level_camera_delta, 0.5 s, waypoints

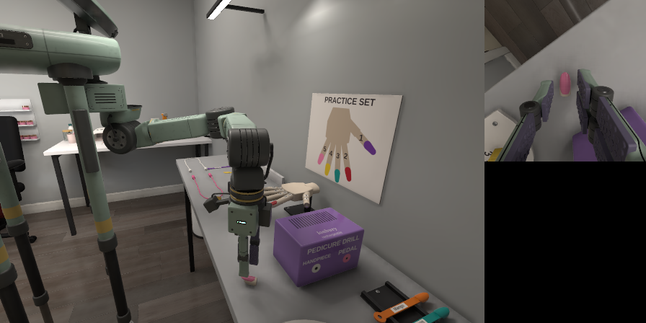R 11 342 388, 0 100 0, 24 0 97, 26. Base. Camera 397, 0 30 95, 100 -1 0

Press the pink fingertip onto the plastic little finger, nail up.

R500535500500500500501 B500500500
